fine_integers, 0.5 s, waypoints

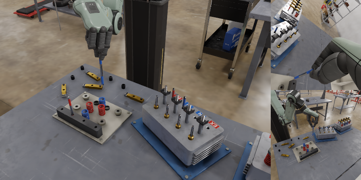R 607 217 324, 14 -2 -99, 42 91 4, 0, tips 20 45 149, 22 67 150, 8 55 76, -13 51 68. Base. Camera 1146 661 703, -69 -40 -61, -50 87 -1
60746,21658,32399,6441,29258,136,0,1955,4495,14878,2178,6652,15047,838,5452,7591,-1341,5144,6771,0,0,0

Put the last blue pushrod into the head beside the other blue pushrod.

55094,39553,33321,6435,29263,251,6,2128,5550,14567,2337,5570,14669,837,5399,7608,-1339,5148,6763,0,0,0
